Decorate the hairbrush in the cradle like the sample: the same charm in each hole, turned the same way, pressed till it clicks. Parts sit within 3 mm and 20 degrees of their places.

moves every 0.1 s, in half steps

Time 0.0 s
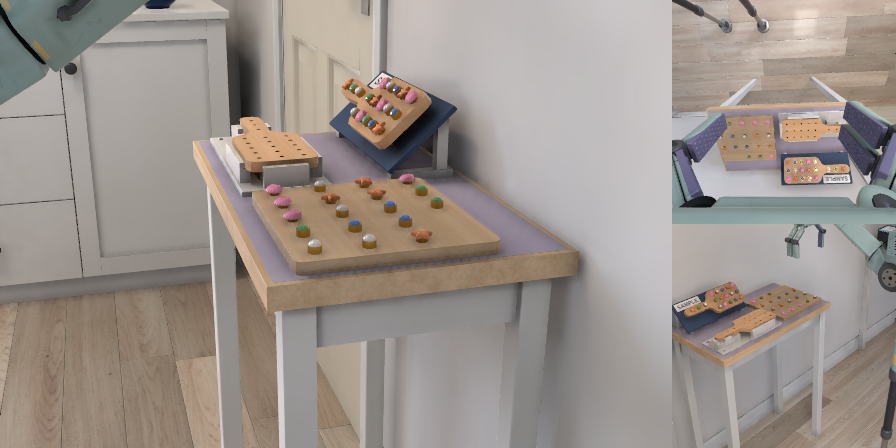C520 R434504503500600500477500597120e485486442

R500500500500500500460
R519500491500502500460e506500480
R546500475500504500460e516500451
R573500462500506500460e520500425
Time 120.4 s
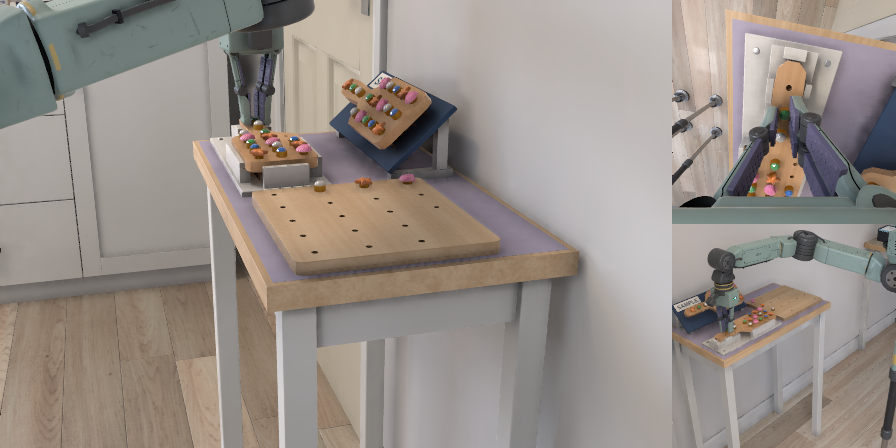C520 R470571562500600500590500543013e482517473

hold
hold
R500504500500500500510
R500504500500500500505
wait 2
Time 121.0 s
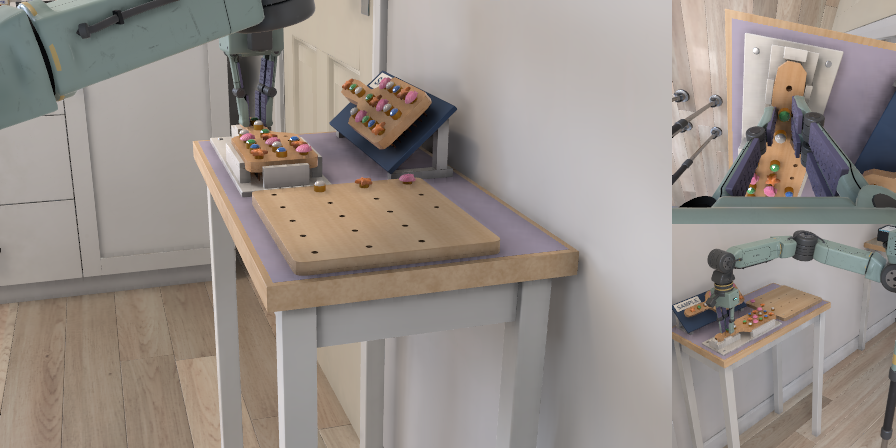C520 R470571562500600500590500543018e482517473

R500486500
R500464500
R509458487500494500514
R525474462500486500500
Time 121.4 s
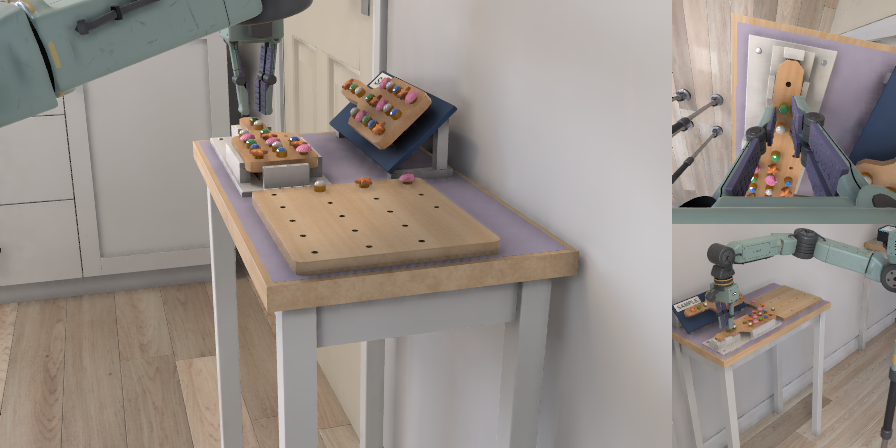C520 R470566562500600500590500544019e482515472

R545492437500476500500
R554498424500470500500
R559500416498466500500
R559500412498466500500
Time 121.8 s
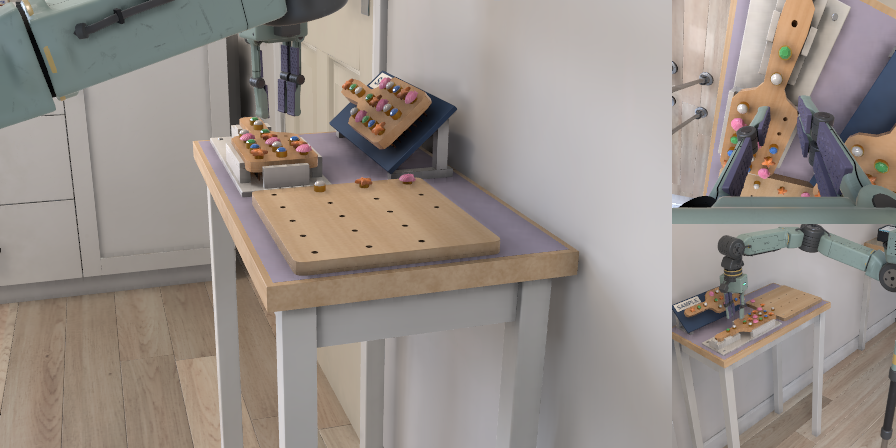C520 R481565547501600501579499561032e492514457

R559502412498466502500
R561502414498466502500
R559504416498466500500
R559508414498466500500
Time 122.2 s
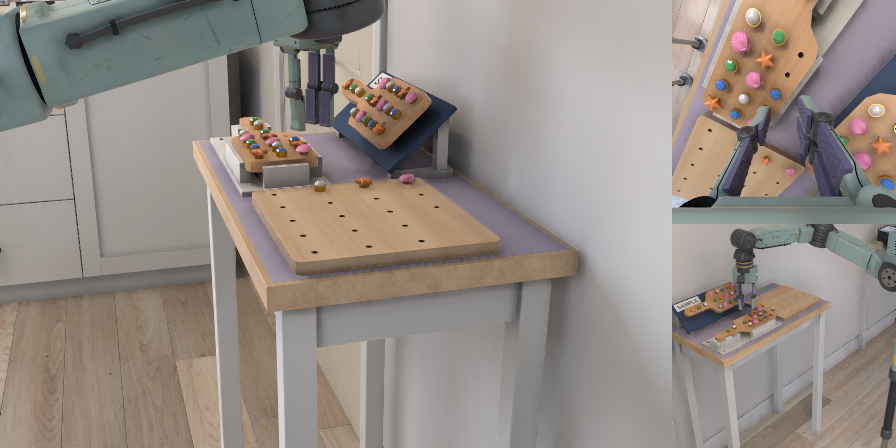C520 R493565529500600500562500578032e499515439

R559512414500466500500e523524415
R561516416500466500500e518526419
R554520424498466500500e512522427
R543524437498466500500e507516440
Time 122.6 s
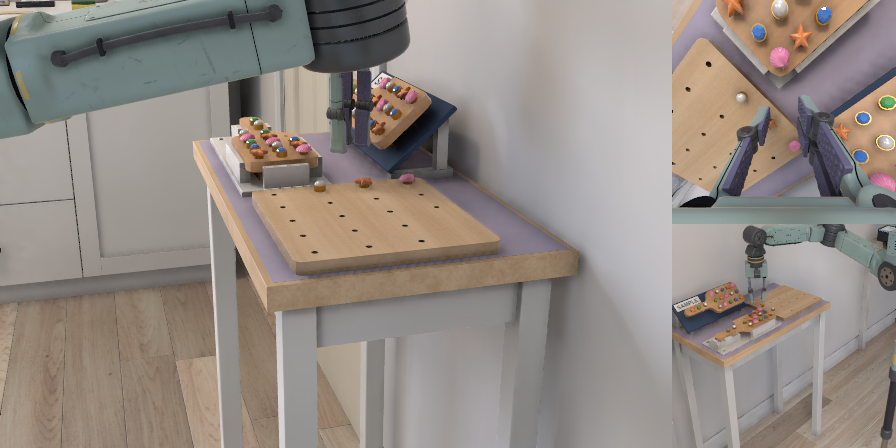C520 R505568512500600501541499591032e503519422

R532524454498470500500
R518522473498476500500
R507516488500484500500
R502508496500494500500
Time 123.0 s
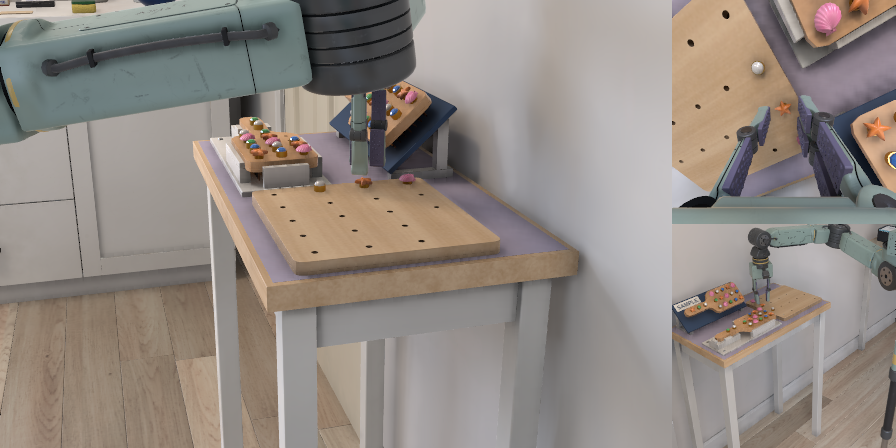C520 R509572505500600500525500597032e504522415

hold
hold
hold
R500512500
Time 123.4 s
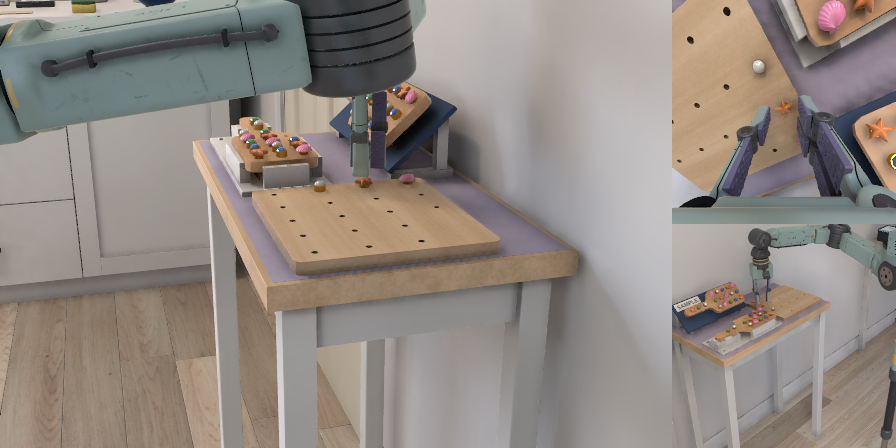C520 R510573505500600500524500597032e504522415

R500524500
R500524500
R500516500
R500508500
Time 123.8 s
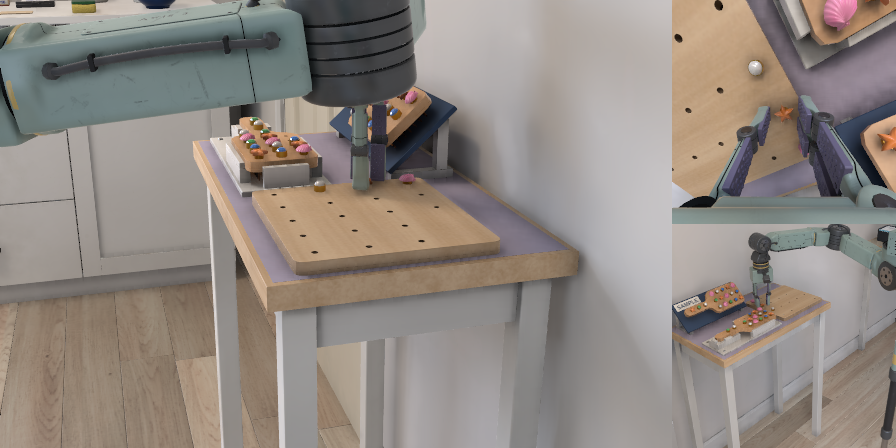C520 R510577505500600500524500597032e504524415

hold
hold
R500500500500500500468
hold
hold
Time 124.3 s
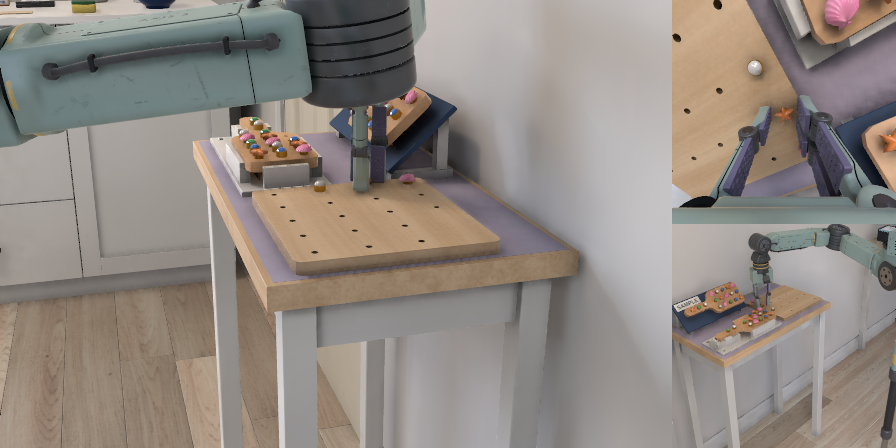C520 R510577505500600500524500597030e504524415

hold
hold
hold
hold
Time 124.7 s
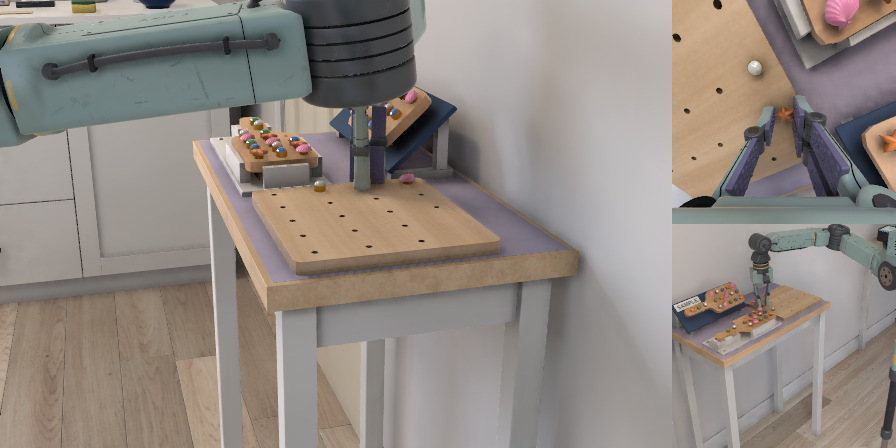C520 R510577505500600500524500597020e504524415

hold
hold
hold
R500478500
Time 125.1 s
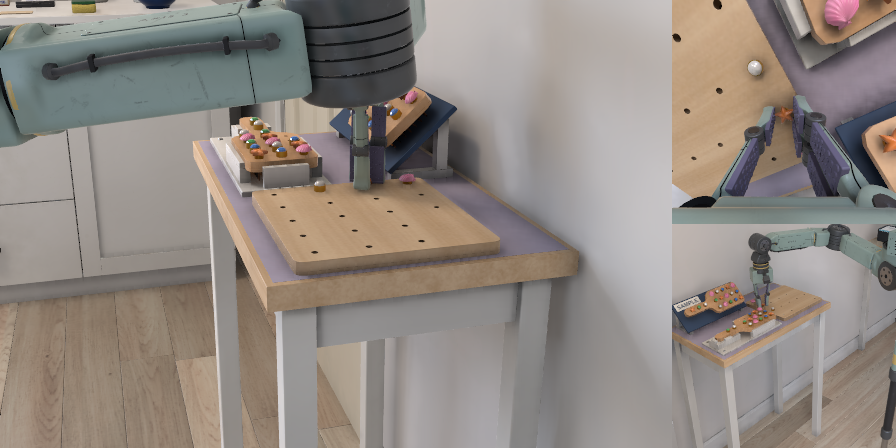C520 R510577505500600500524500597020e504524415

R498456502
R493440510500504500500
R486438523500508500500
R470448548500512500500
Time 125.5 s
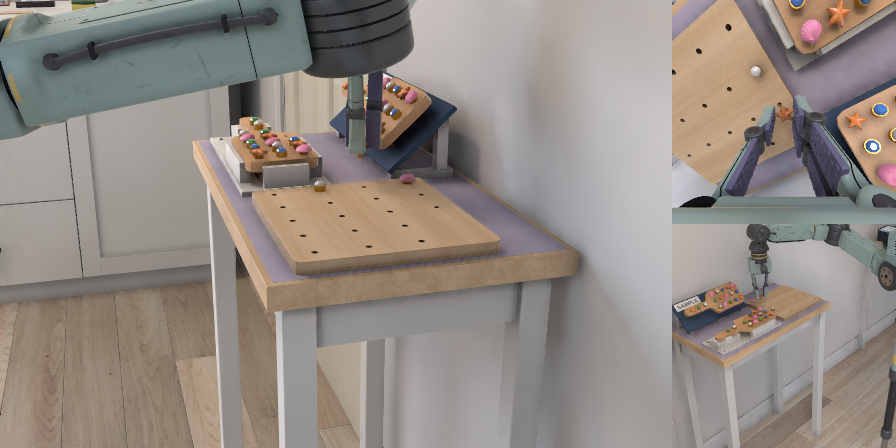C520 R508565508500600500528500596020e503519418

R455470569500514500500
R447488582500514500500
R443496588500514500500
R443500588500514500500
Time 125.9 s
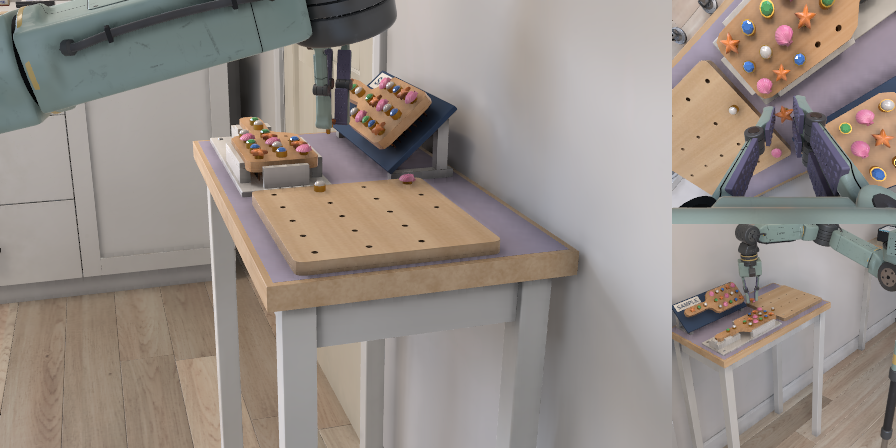C520 R496562525500600499537501593020e501515434

R443500588502514500500
R445500586502514500500
R445500586502514500500
R443500586500514498500
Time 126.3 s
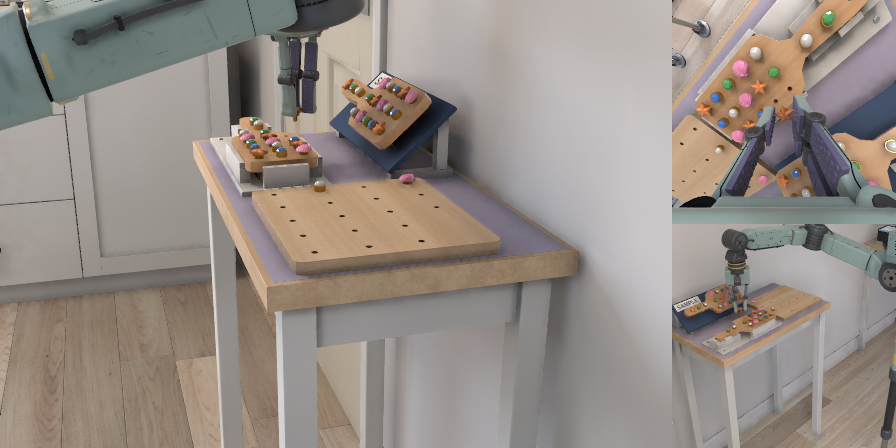C520 R485562543500600500547501588020e494514452

R443500586500514498500
R443500588502514500500
R447500584502514500500
R452500575502514500500
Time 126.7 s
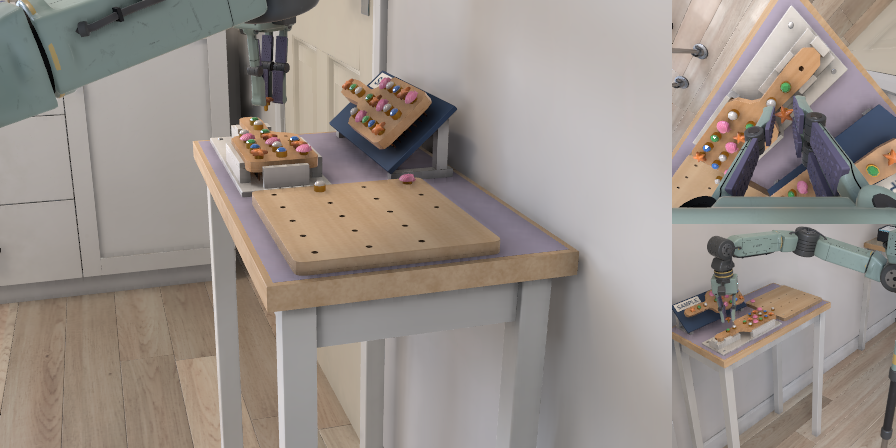C520 R473562561499600499555501583020e483514470

R459500563502514498500
R473500544502510498500
R484500527502508498500
R493500513
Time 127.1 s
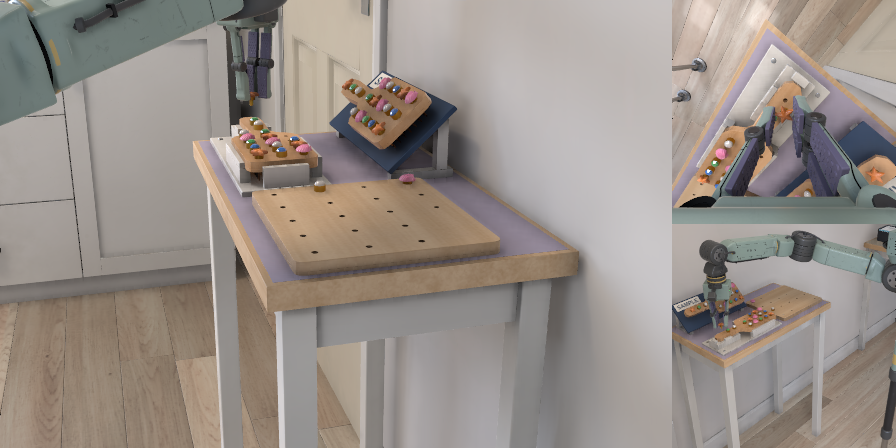C520 R468562569500600500561500579020e475515480

hold
hold
hold
R500518500
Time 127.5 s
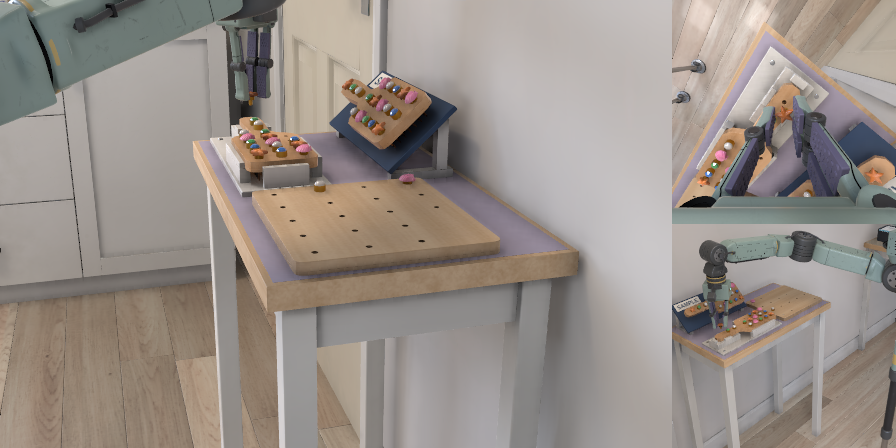C520 R468562569501600500561499579020e475515480

R500534500
R500536498
R500524498
R500518500
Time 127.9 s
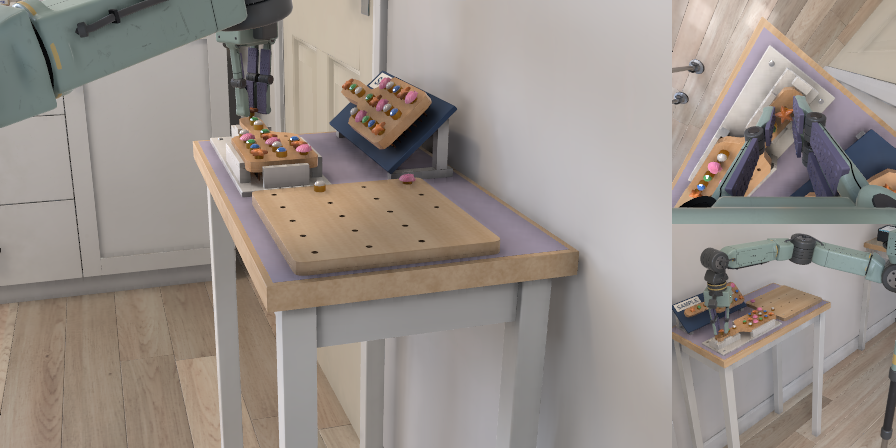C520 R468568569500600500561499579020e476517480

R500518500
R500520500
R500520500
hold
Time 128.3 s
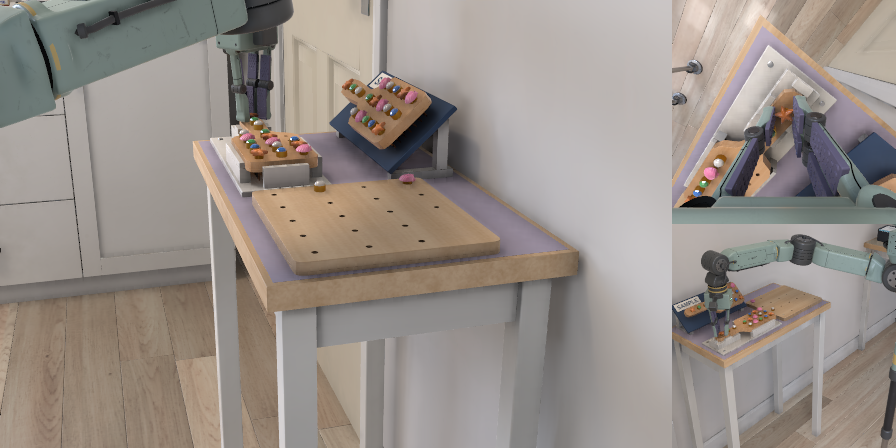C520 R468571569501600501561499579020e477519480

R500518500498500502500
R500512500
R500506500
R500504500
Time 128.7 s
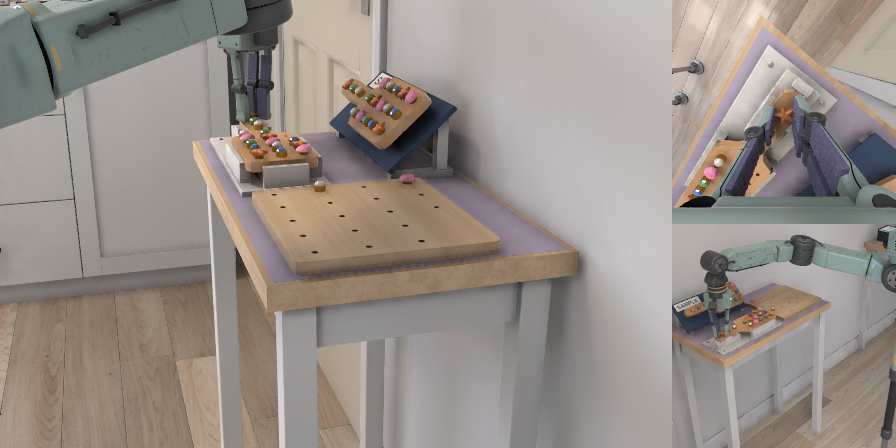C520 R468571569500600500561500579020e476519480

hold
hold
R500504500500500500510
R500504500500500500505
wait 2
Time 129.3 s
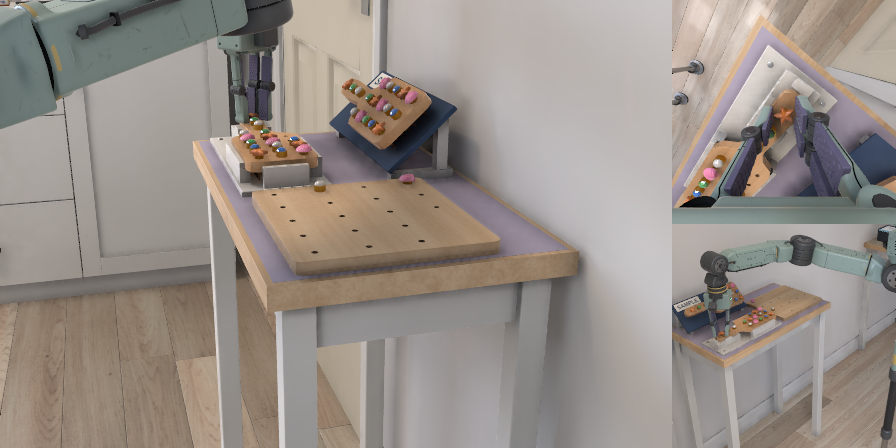C520 R468571569500600500561500579025e476519480

R500488500
R500466500
R505458482500498500500
R518472453
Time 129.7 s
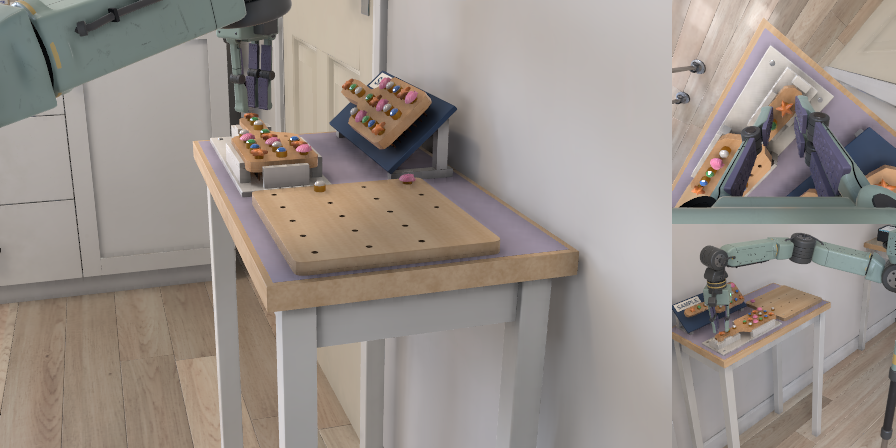C520 R468566568500600500561500579025e477516479

R532492426500496500500
R539498409500494500500
R542500399500494500500
R542500395498494502500
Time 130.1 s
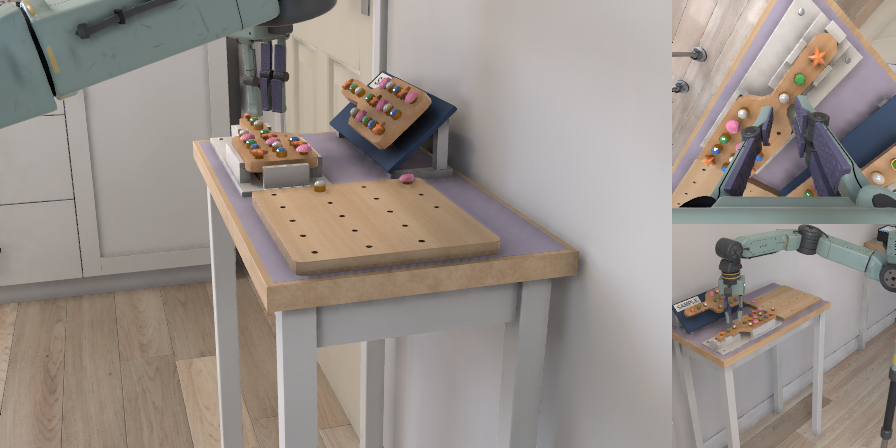C520 R475565551501600501558499581025e490514461

R542500395498494502500e550506402
R542500397498494502500
R544500393498494500500
R542500397498494500500
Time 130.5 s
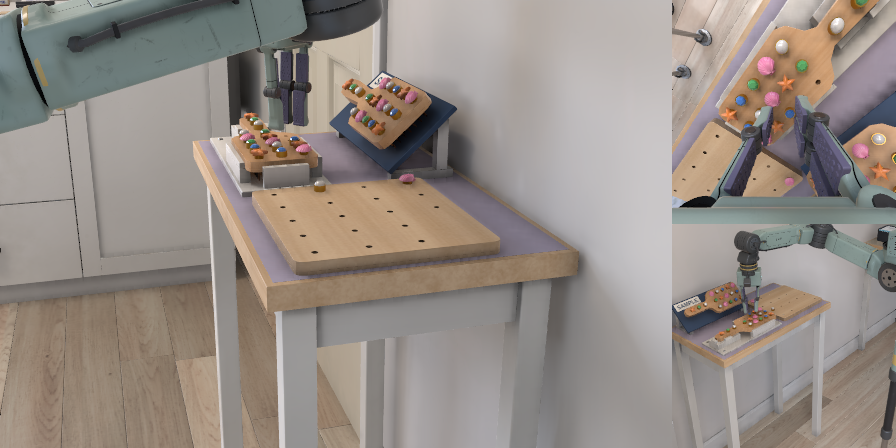C520 R484565529501600501555499584025e499515440

R542504397498494502500
R542510395498494502500
R539520405498494502500
R530530424500494500500
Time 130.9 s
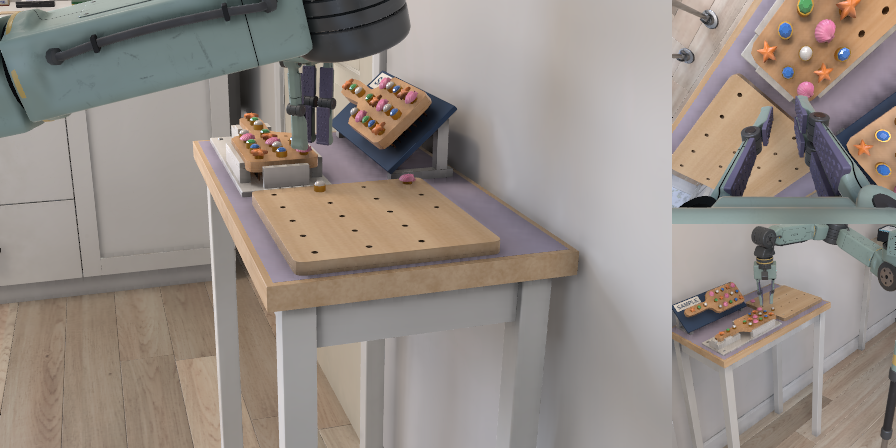C520 R492566510500600500551500586025e503517419

R522534450500494500500
R510530473
R505520490498498500500
R500510498
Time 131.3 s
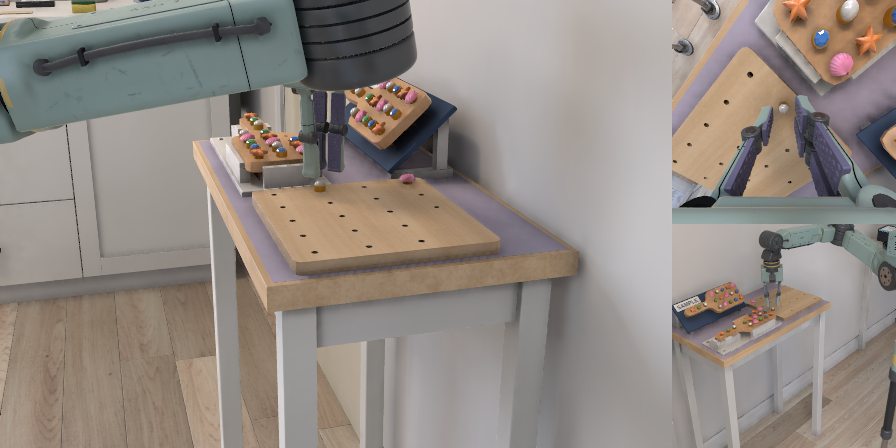C520 R496572501500600500548499588025e503520411

hold
R500500500
hold
R500506500
R500518500
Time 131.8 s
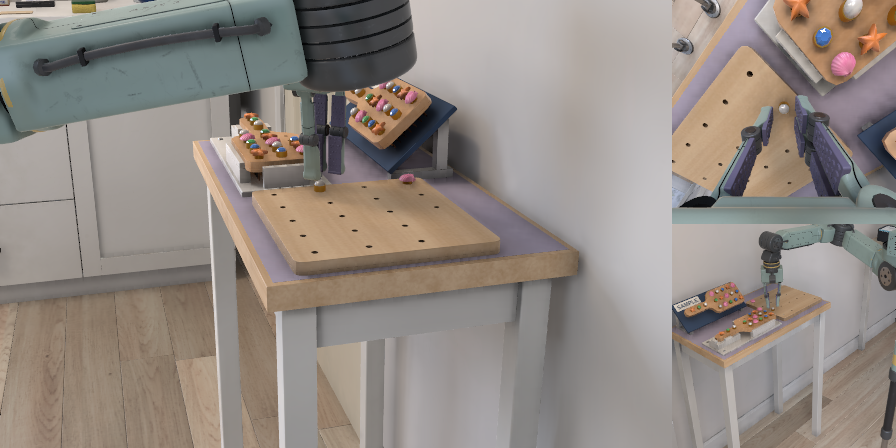C520 R496573501500600500548500588025e503520411

R500524500
R500520500
R500512500
hold
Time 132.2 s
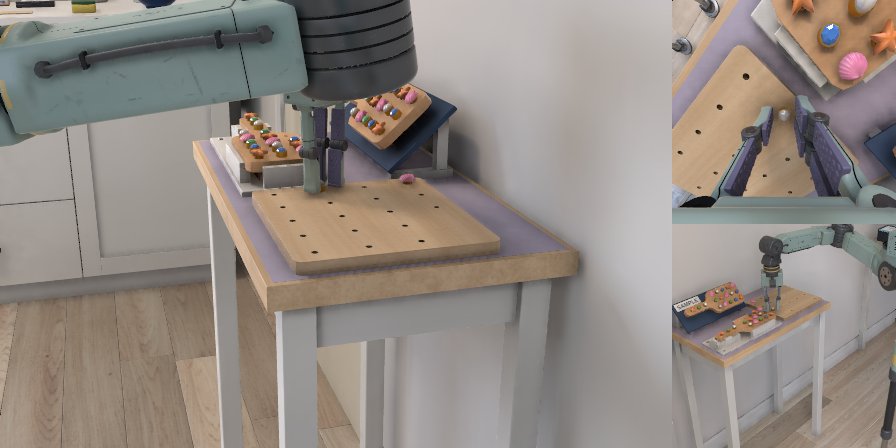C520 R496577501500600500548500588025e503522411

R500502500
R500500500500500500475
hold
hold
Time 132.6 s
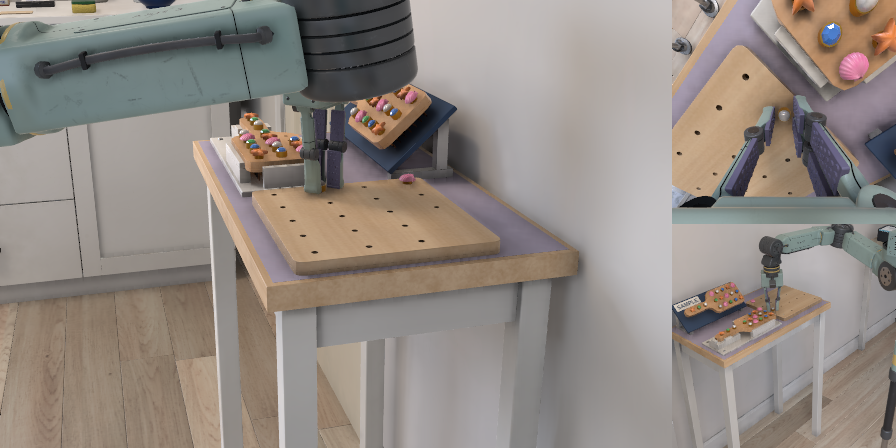C520 R496577501500600500548500588021e503522411

hold
hold
hold
hold
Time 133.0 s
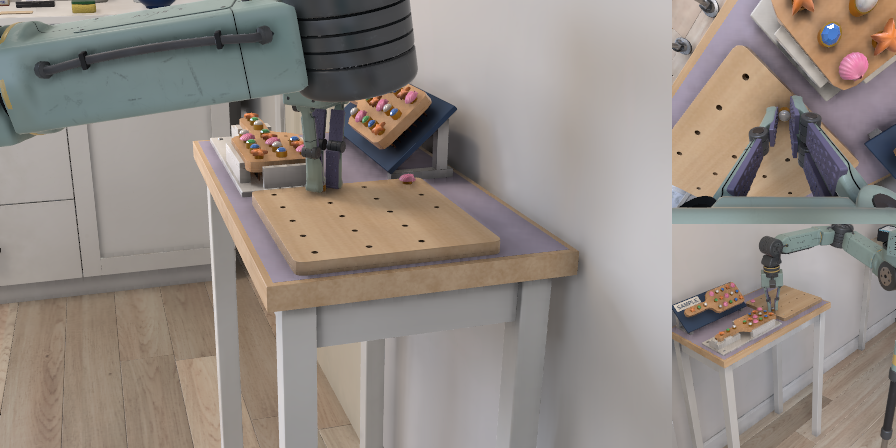C520 R496577501500600500548500588013e503522411

hold
hold
hold
R500480500
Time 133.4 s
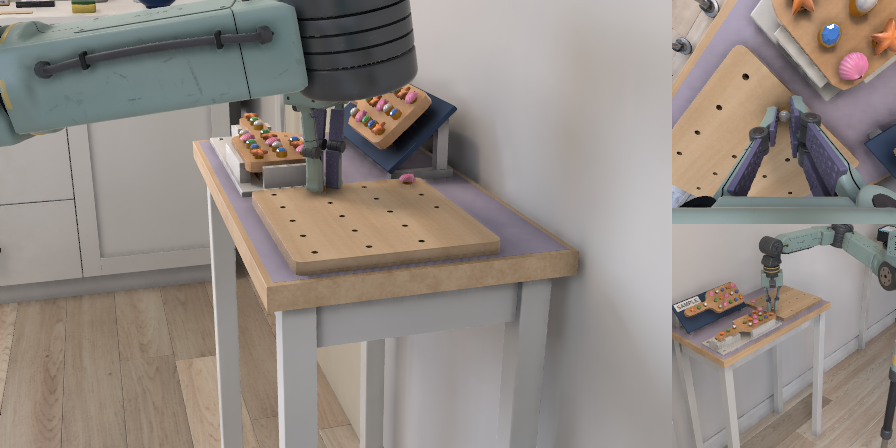C520 R496577501500600500548500588013e503522411

R500456502
R497438516
R489438535
R481456567
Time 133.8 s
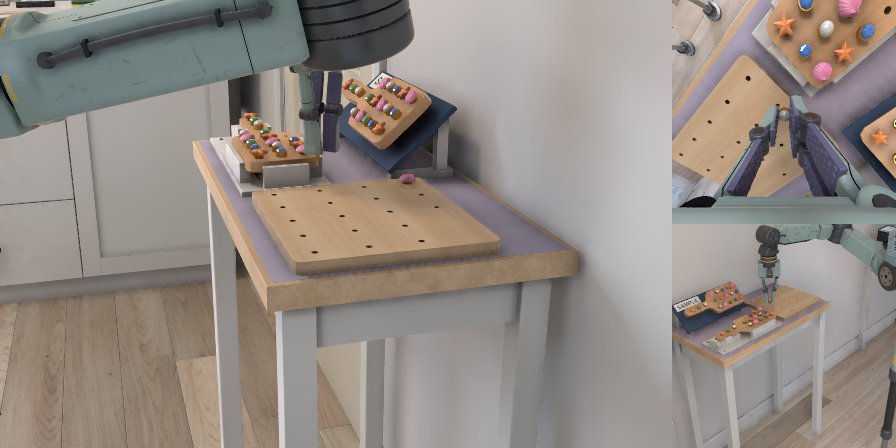C520 R494565506500600500548500588013e503517415

R470478596
R467494610
R468498608
R471500594
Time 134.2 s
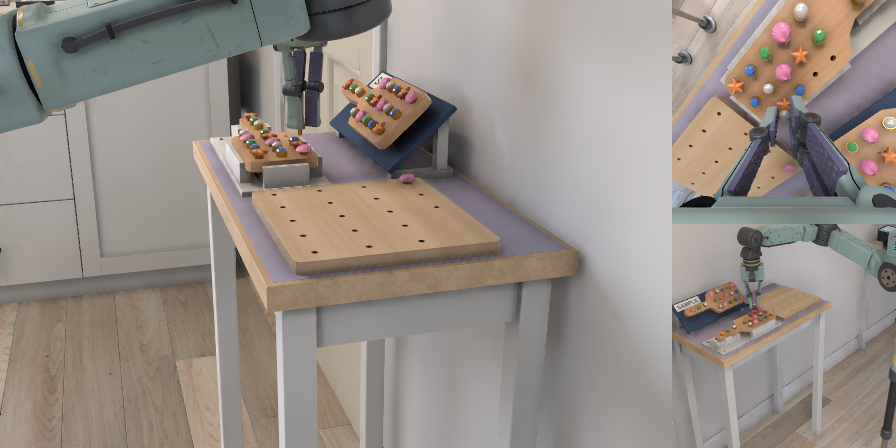C520 R488563528500600499548501588013e500514437

R476502578
R486502555
R491500535
R495500516
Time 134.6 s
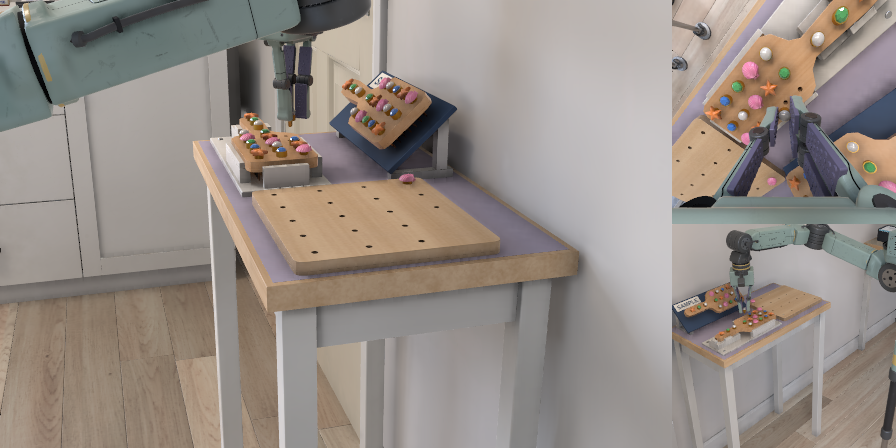C520 R484563538500600500548500588013e496514449

hold
R500502500
hold
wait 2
R500514500
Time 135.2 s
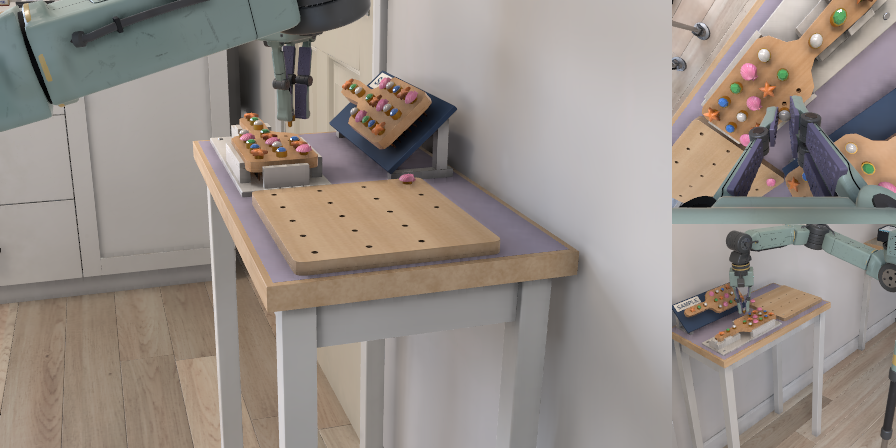C520 R484564538500600500548500588013e496514450

R500526500
R500528500
R500520500
R500516500
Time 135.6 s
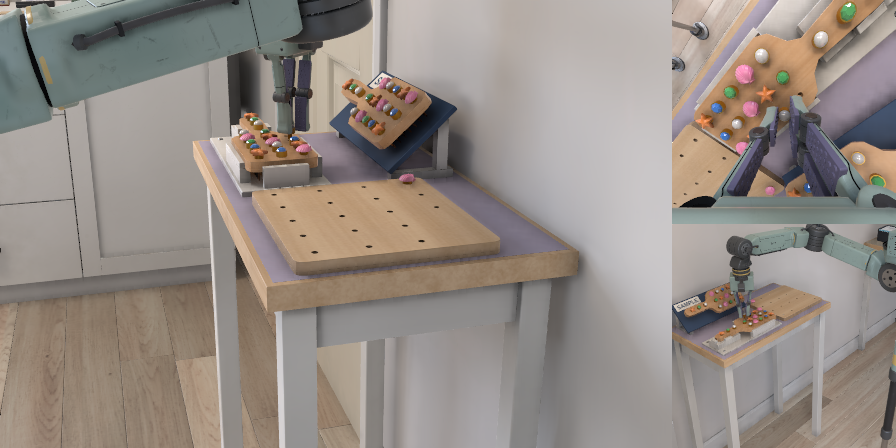C520 R484568538500600500548500588013e496517449

R500518500
R500520500
R500520500
R500522500
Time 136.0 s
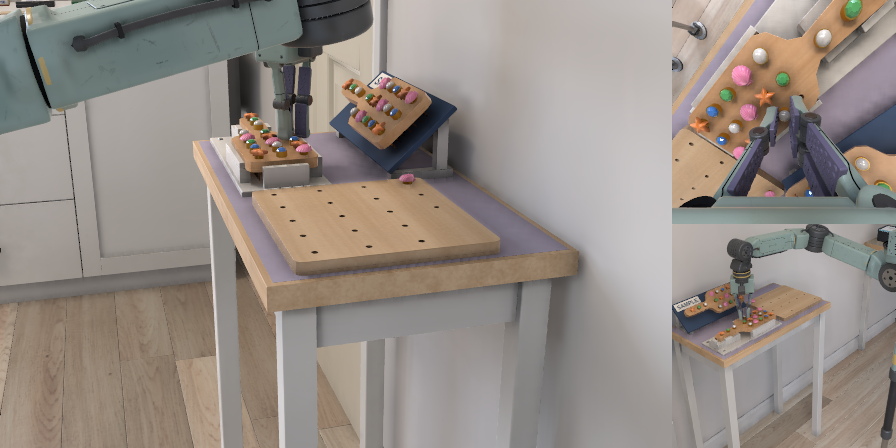C520 R484570538501600501548499588012e496518449

R500520500
R500514500
R500506500
R500504500
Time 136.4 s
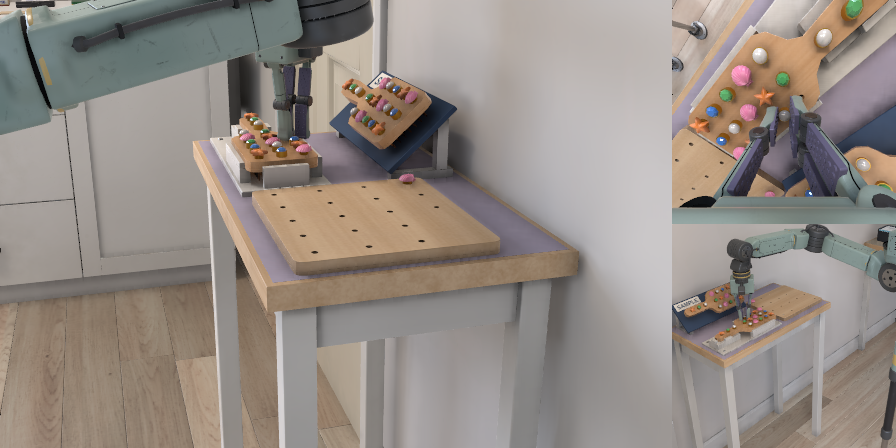C520 R484571538500600500548500588012e496518449

hold
hold
R500504500500500500510
R500504500500500500505
hold
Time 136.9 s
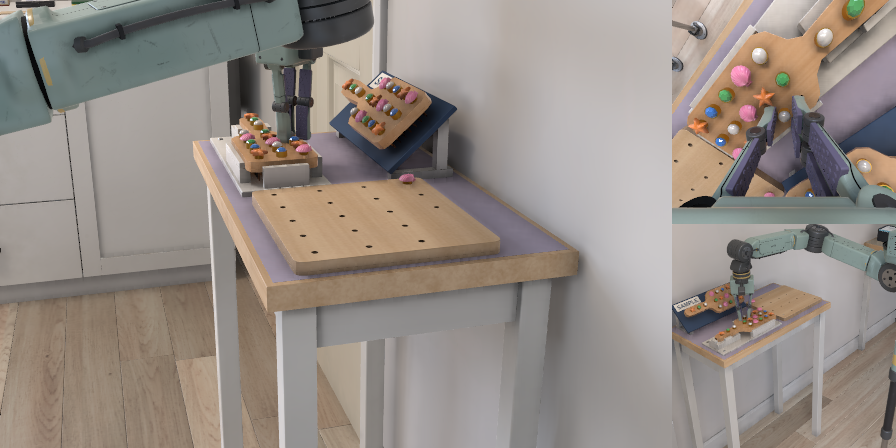C520 R484571538500600500548500588018e496518449

hold
R500486500
R500464500
R501458488500506500513
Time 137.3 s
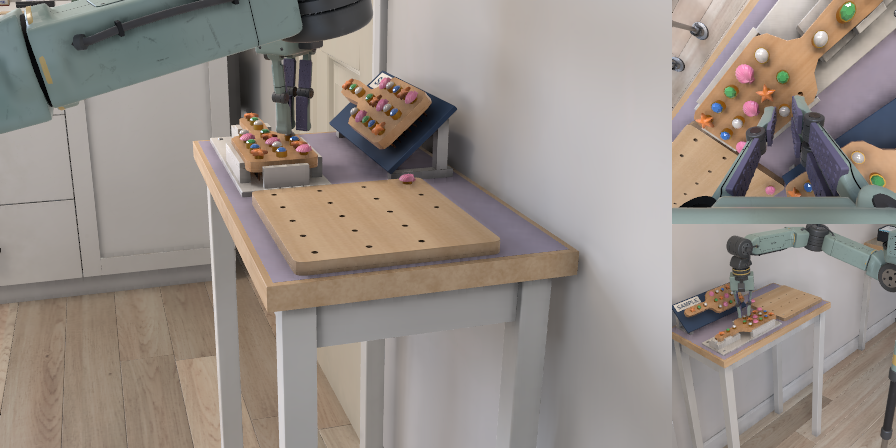C520 R484566538500600500548500587018e496516449

R507476464500514500500
R515494441500524500500
R522498427500532502500e522500427
R530498422500536502500e520502423
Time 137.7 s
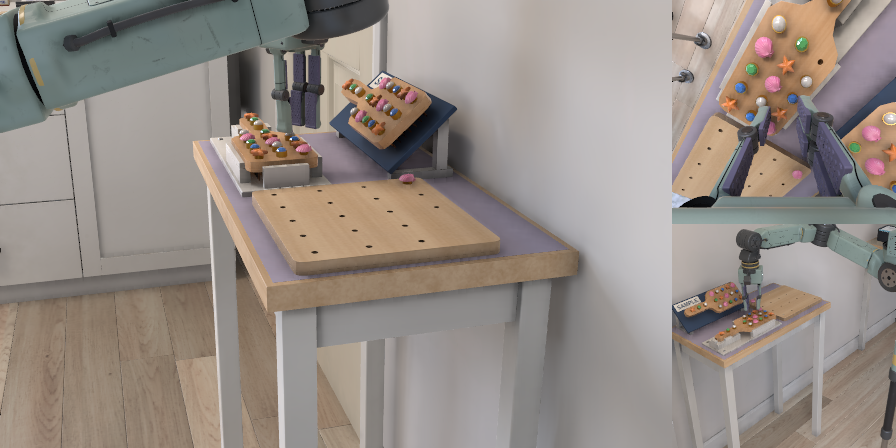C520 R488564526500600501564500577031e499514439

R540502425498536500500
R549506434498536500500
R559506442498536500500
R568508453500536500500
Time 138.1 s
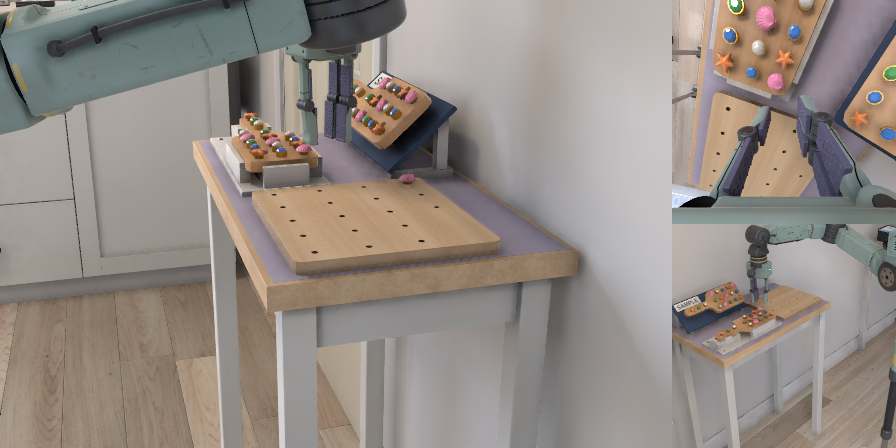C520 R498565513500600500581500558031e502514424

R575510466500534500500
R580514478500536500500
R581516490500536500500
R577520496500536500500
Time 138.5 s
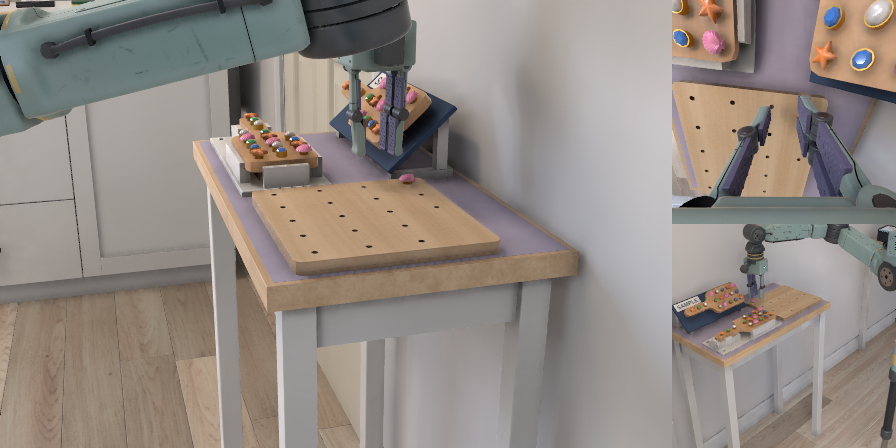C520 R515568509500600500594500535031e502515419

R562522501500534500500
R544520503500530500500
R526518504500524498500
R512512503500516498500
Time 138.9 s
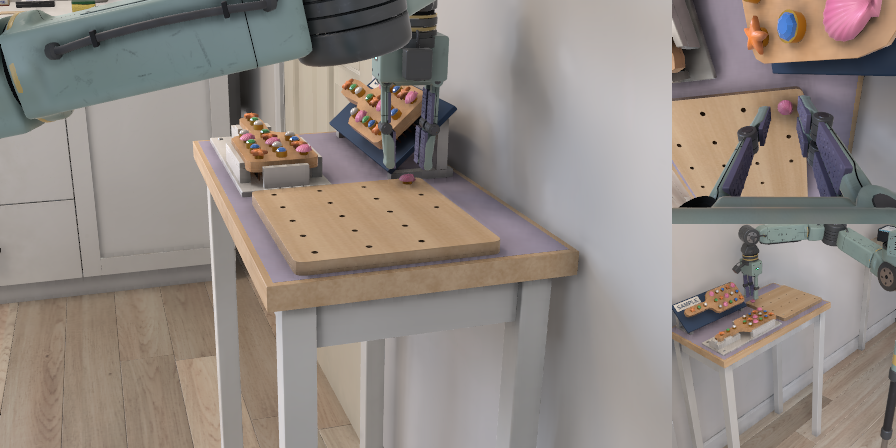C520 R523573509500600500599500516031e503517421

hold
hold
hold
R500512498
R500522498
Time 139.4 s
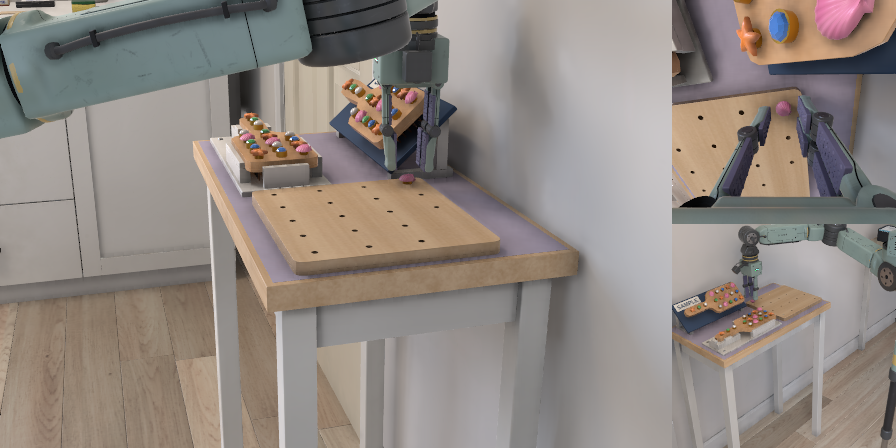C520 R523573509500600500599500514031e503518421

R500526498
R500518500
hold
hold
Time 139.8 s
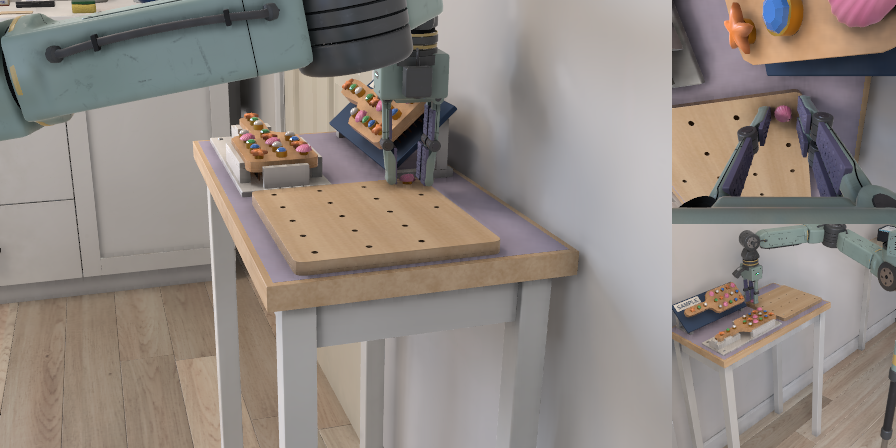C520 R524577509500600500599500514031e503520421

R498500500500500500469
hold
R500500500
hold
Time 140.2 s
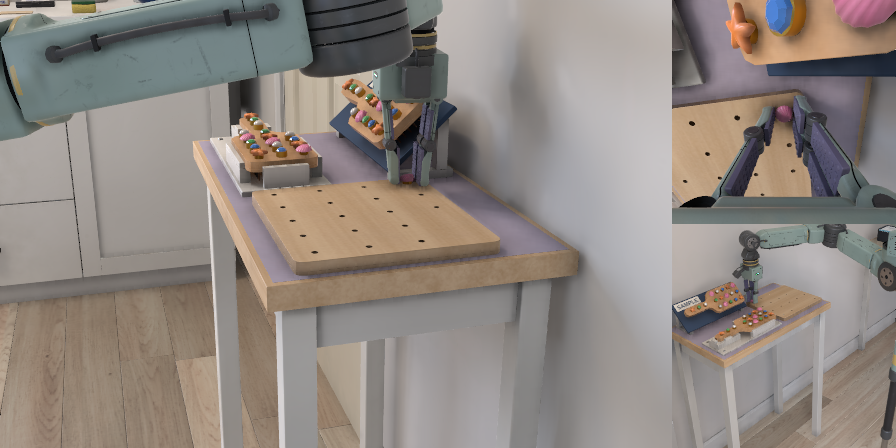C520 R523577509500600500599500514020e503520421

hold
hold
hold
hold
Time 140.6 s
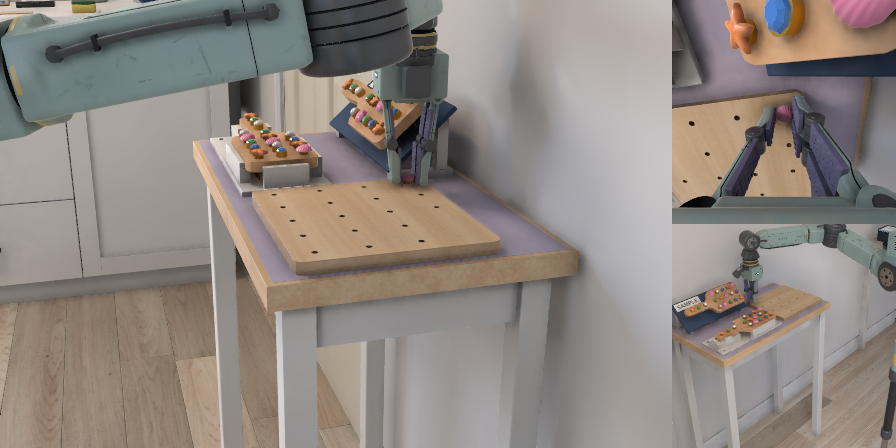C520 R523577509500600500599500514019e503520421

hold
hold
R500478500
R498456500500498500500
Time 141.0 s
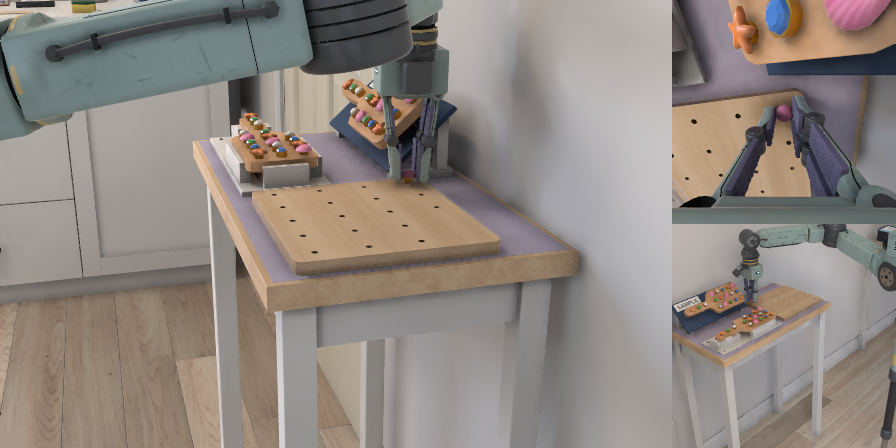C520 R523575509500600500599500514018e503519421

R488438503500488500500
R473438508500478500500
R444448520500468500500
R419466530498464500500
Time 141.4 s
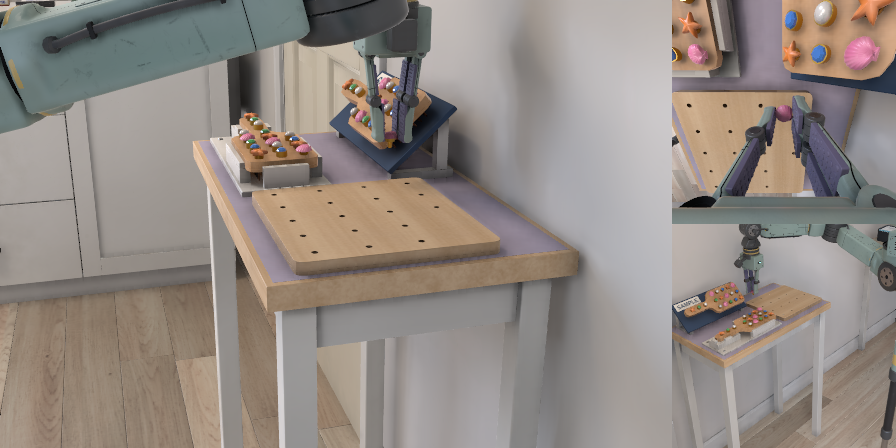C520 R515563512500600501595500531018e502513422

R406484543498462500500
R408496553500460502500
R415500562500460502500
R422502570500462500500
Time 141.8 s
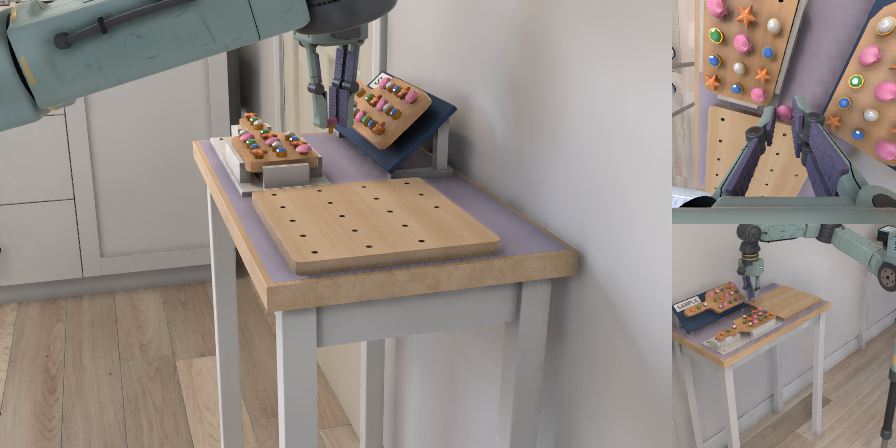C520 R499562521500600500584500554018e500512432

R430500581500462500500
R439500584502462500500
R454500577502462500500
R465502565502462500500
